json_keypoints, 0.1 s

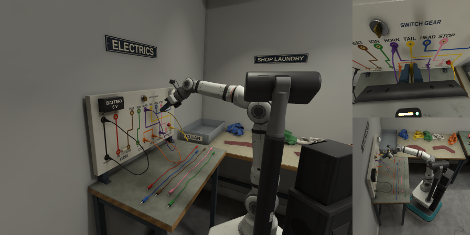R 558 279 302, 60 49 -63, 63 -77 0, 10. Base. Camera -420 597 492, 90 -37 -23, -38 -93 0
{"arm": {"points": [485.5, 220.0, 377.4, 548.2, 290.6, 301.7, 567.5, 267.0, 301.9]}, "base": [0.0, 0.0, 0.000]}

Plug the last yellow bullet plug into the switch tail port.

{"arm": {"points": [498.8, 233.3, 374.4, 566.3, 299.2, 299.4, 578.7, 283.5, 299.5]}, "base": [-0.1, 0.0, 0.000]}
